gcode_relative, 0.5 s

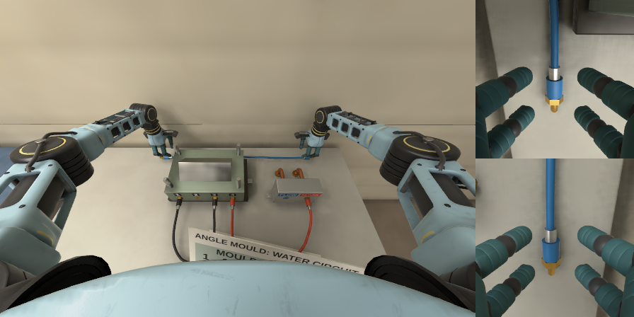R 584 -331 909, 0 0 -100, 100 0 0, 35, tips 19 -25 131, 19 26 131, -19 26 131, -19 -26 131. L 582 339 919, -1 -1 -100, -100 1 1, 34, tips 19 25 131, 19 -25 131, -19 -26 131, -19 25 131. Base. Head 0 56. Camera 127 0 1527, 56 0 -83, 0 -100 0

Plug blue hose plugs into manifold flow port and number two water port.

T1 G91 G1 X0.0 Y0.0 Z0.0 A0.0 B0.0 C0.0 S35.3
T2 G91 G1 X0.0 Y-0.2 Z-1.5 A-0.1 B0.3 C0.2 S34.1
